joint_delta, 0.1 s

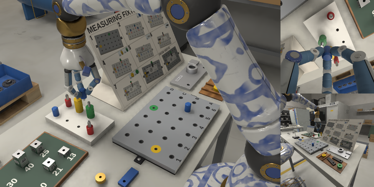R joints -10 31 -13 79 7 71 -34, 579 7 133, 0 0 -100, 87 49 0, 15, tips 0 -16 146, 13 8 146, -13 7 146. Torso joints 471. Base. Camera 85 442 593, 45 -67 -60, -83 -55 -1

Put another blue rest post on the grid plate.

R525420489611486473458486t500511494i485490491m515492491 B500500500
